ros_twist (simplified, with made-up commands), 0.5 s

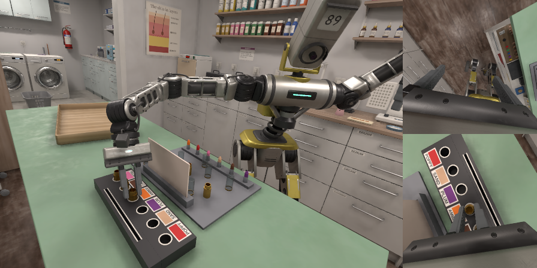R 445 -576 50, 38 18 -91, 43 -90 0, 21. L 337 222 305, 0 0 -100, 0 -100 0, 110. Base. Camera 884 -457 398, -92 9 -37, 6 99 9

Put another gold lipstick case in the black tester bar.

right_twist: {linear: {x: 0.000, y: 0.000, z: -0.001}, angular: {x: 0.00, y: -0.01, z: 0.00}}
right_gripper: {position: 0.036}
left_twist: {linear: {x: 0.000, y: 0.000, z: 0.000}, angular: {x: 0.00, y: 0.00, z: 0.00}}
left_gripper: {position: 0.110}
cmd_vel: {linear: {x: 0.000, y: 0.000}, angular: {z: 0.000}}
